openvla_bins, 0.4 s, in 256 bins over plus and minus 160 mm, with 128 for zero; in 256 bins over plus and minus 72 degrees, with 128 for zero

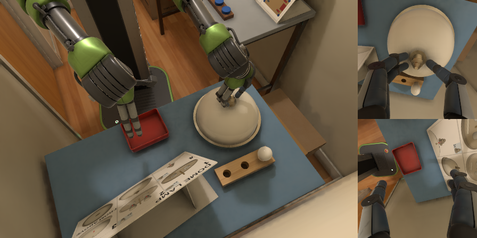R -130 -28 696, 5 46 89, 20 87 -46, 126, tips 0 -75 146, 12 74 147, -12 74 147. L 174 -70 837, -2 50 87, 85 -44 28, 35, tips 0 27 145, 12 -26 147, -12 -25 146. Base. Camera 868, -5 -46 -89

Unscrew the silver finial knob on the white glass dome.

128 128 128 128 128 128 255 128 128 128 128 128 128 128 128 128 128 129 129 132 167 202 71 128 128 128 128 128 128 128 128 128 128 128 128
